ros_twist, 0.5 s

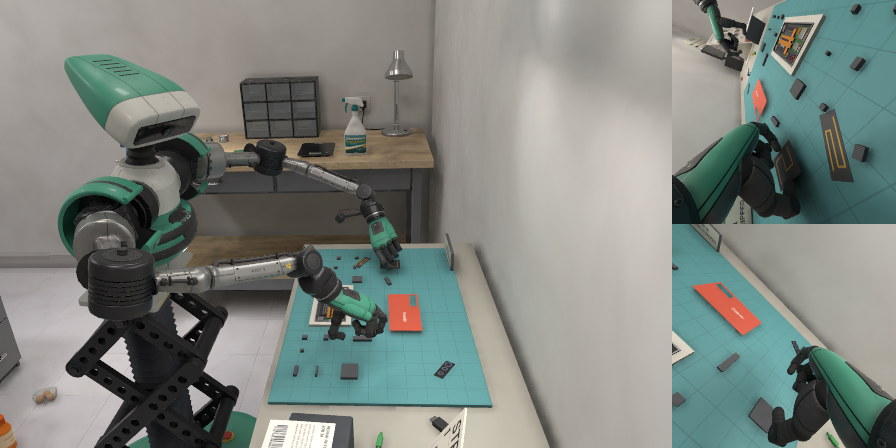R 541 -242 83, 0 0 -100, 98 18 0, 33, tips 15 14 109, 15 80 110, 6 44 74, -10 40 66, -22 39 59. L 625 212 12, 43 0 -90, 0 100 0, 28, tips 16 -18 107, 16 -77 108, 6 -43 67, -10 -40 60, -21 -40 54. Base. Camera 583 -1165 752, -8 91 -40, 100 6 -4

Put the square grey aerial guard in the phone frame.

right_twist: {linear: {x: 0.000, y: 0.000, z: 0.000}, angular: {x: 0.00, y: 0.00, z: 0.00}}
right_gripper: {position: 0.033}
right_thumb: {thumb_x: 0.000, thumb_y: 0.000, thumb_z: 0.000}
right_index: {index_x: 0.000, index_y: 0.000, index_z: 0.000}
right_middle: {middle_x: 0.000, middle_y: 0.000, middle_z: 0.000}
right_ring: {ring_x: 0.000, ring_y: 0.000, ring_z: 0.000}
right_little: {little_x: 0.000, little_y: 0.000, little_z: 0.000}
left_twist: {linear: {x: -0.010, y: -0.009, z: 0.035}, angular: {x: 0.00, y: 0.00, z: 0.09}}
left_gripper: {position: 0.013}
left_thumb: {thumb_x: 0.000, thumb_y: 0.000, thumb_z: 0.000}
left_index: {index_x: 0.000, index_y: 0.000, index_z: 0.000}
left_middle: {middle_x: 0.000, middle_y: -0.001, middle_z: -0.004}
left_ring: {ring_x: 0.000, ring_y: -0.002, ring_z: -0.003}
left_little: {little_x: -0.001, little_y: -0.001, little_z: -0.005}
cmd_vel: {linear: {x: 0.000, y: 0.000}, angular: {z: 0.000}}
